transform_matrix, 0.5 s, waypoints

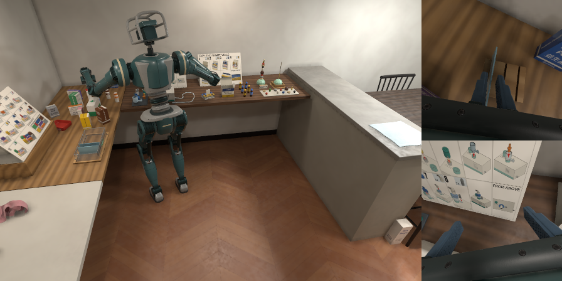R 412 -351 987, 64 8 -76, 13 -99 1, 110. L 673 400 888, 59 -7 -80, -11 -99 1, 16. Base. Camera -1651 438 1776, 72 -38 -58, -47 -88 1
right matrix: 0.755 0.131 0.643 0.412 0.104 -0.991 0.080 -0.351 0.648 0.007 -0.762 0.987; gripper: 0.110
left matrix: 0.796 -0.113 0.595 0.673 -0.085 -0.994 -0.074 0.400 0.599 0.008 -0.801 0.888; gripper: 0.016
base: 0.000 0.000 0.000

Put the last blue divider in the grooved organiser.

left matrix: 0.796 -0.113 0.594 0.686 -0.091 -0.994 -0.067 0.396 0.598 -0.001 -0.801 0.855
